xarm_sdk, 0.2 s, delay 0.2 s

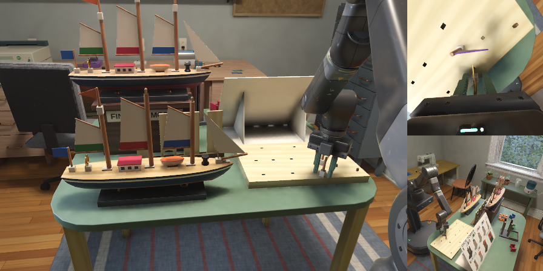R 558 -214 42, 0 0 -100, -75 -67 0, 32. Base. Camera -97 303 524, 88 -18 -44, -19 -98 2
arm.set_servo_cartesian([557.7, -214.3, 42.4, -179.9, 0.0, -48.3])
arm.set_gripper_position(244)
base.move(0.0, 0.0, 0.0)

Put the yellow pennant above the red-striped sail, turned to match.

arm.set_servo_cartesian([557.2, -214.5, 42.0, -179.9, 0.0, -48.3])
arm.set_gripper_position(0)
base.move(0.0, 0.1, 0.0)
